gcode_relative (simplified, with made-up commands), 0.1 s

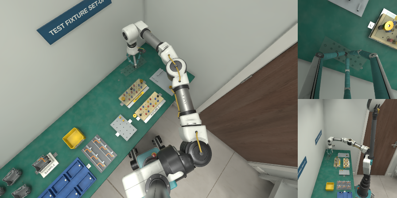R 769 -192 64, -2 0 -100, -29 96 0, 19, tips 0 -16 199, 14 8 199, -14 8 200. Base. Camera 155 -30 937, 32 -15 -93, -42 -91 0

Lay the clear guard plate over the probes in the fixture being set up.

G91 G1 X1.2 Y0.0 Z-0.1 A0.0 B0.0 C0.0 S19.5
